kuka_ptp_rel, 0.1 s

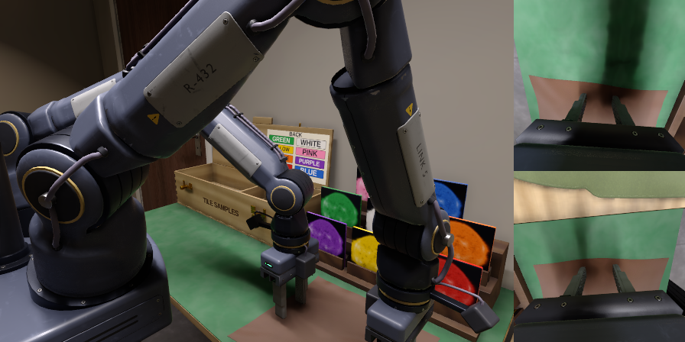R joints 52 39 10 104 -44 29 -98, 345 -475 15, 0 0 -100, -100 0 0, 49. L joints -54 86 2 61 -18 51 -22, 348 -274 16, 0 0 -100, 100 0 0, 47. Torso joints 572. Base. Camera -38 -610 412, 66 71 -25, 73 -68 -3

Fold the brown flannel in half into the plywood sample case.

L: PTP_REL {A1 0.04, A2 -0.14, A3 -0.03, A4 0.29, A5 -0.03, A6 -0.15, A7 0.01}
